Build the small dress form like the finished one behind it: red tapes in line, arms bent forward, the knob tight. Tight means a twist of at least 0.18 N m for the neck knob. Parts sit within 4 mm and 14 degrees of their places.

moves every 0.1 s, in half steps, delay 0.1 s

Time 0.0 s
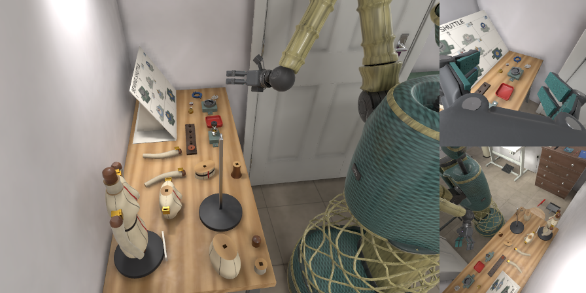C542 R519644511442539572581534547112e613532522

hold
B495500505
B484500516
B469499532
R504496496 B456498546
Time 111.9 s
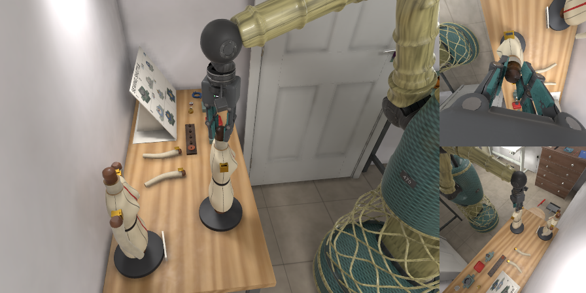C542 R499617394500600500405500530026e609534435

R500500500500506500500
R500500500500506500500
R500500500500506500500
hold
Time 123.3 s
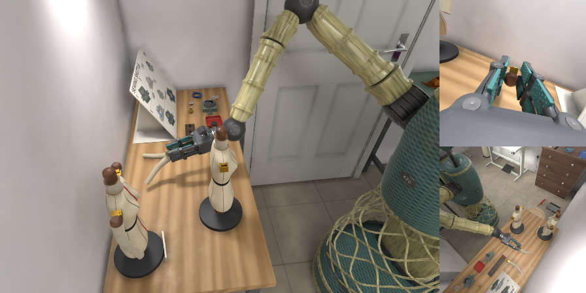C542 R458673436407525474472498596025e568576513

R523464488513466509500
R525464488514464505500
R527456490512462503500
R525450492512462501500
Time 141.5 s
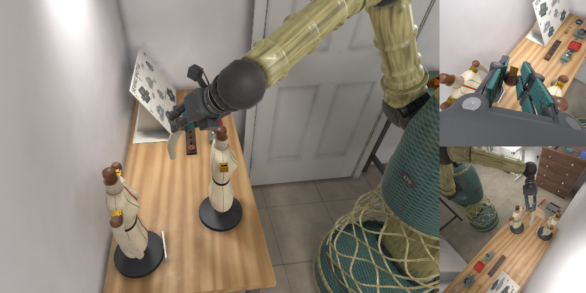C542 R477605386446571546582533546025e594542441

R551522436477522480500
R554530452480522478500
R555534466482520475500
R557542488484518471500
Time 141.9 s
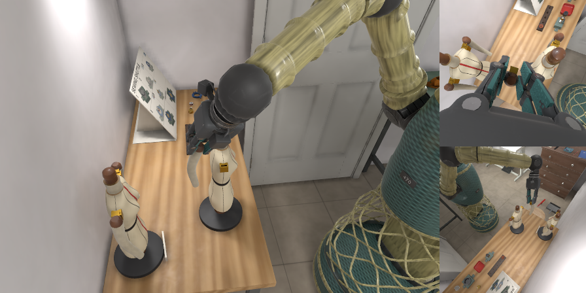C542 R489610372465584541593525527025e590546436

R556548508486516471500
R543548515490512477500
R529544514495508484500e487506517
R513530509499504490500e493504508
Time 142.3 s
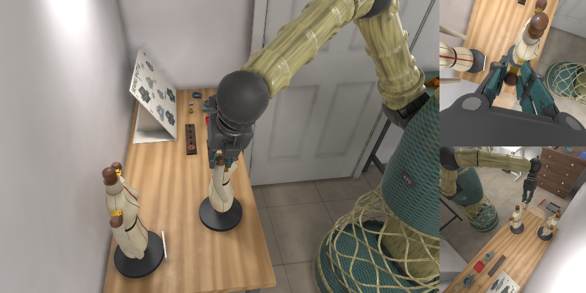C542 R500619371487593535599509515025e586548441

hold
hold
hold
hold
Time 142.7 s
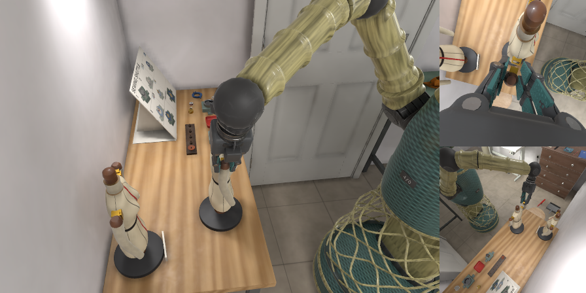C542 R502623372491593535599504513025e585548442

hold
hold
R500500500
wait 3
R503506512
R504512520500498500500
R505518518
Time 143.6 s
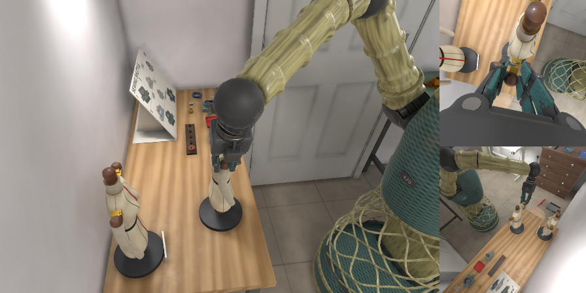C542 R502624373491593535599504513025e585548442

R502518506
R500512500
hold
hold
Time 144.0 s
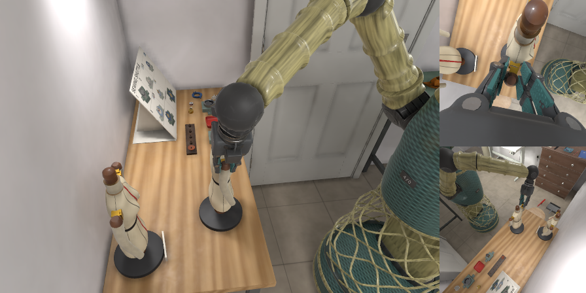C542 R502627375491593535599504514025e585548444

hold
hold
R502502498
R502506500
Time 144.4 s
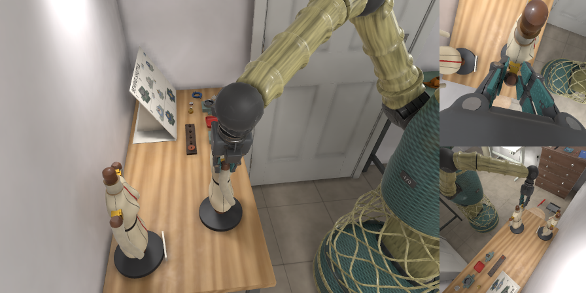C542 R502627375491593535599504514025e585548444

R500510500
R500512500
R500512500
R500510500
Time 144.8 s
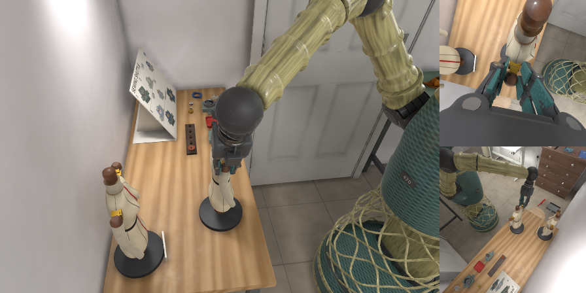C542 R502629376491593535599504514025e585548444

R500510500
R500512500
R500512498
R502512498
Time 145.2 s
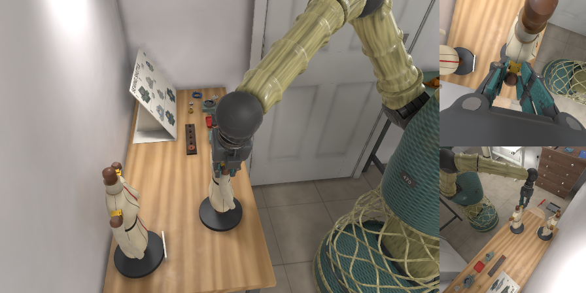C542 R502632376491593535599504514025e584549444

R502510500
R500500500
R500500500500500500500
hold
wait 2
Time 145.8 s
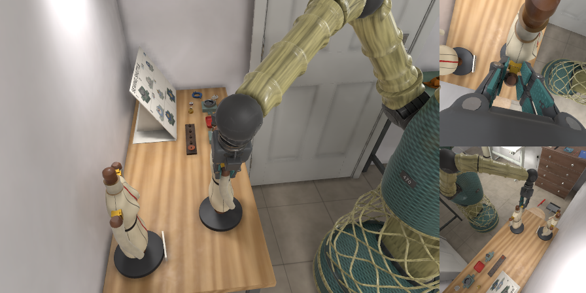C542 R502633376491593535599504514025e584549444

hold
R500500498500500500526
hold
R500498498
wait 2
